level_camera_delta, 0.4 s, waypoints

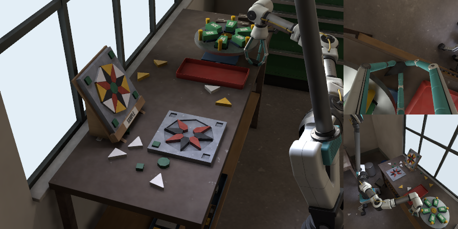R 416 1157 1924, 1 100 0, -45 0 -89, 33, tips 0 -23 199, 19 11 199, -20 12 200. Base. Camera 1974, -1 61 79, 100 1 0

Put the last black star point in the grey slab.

R504465460500501501485t500507498i493496498m508495497 B500500500
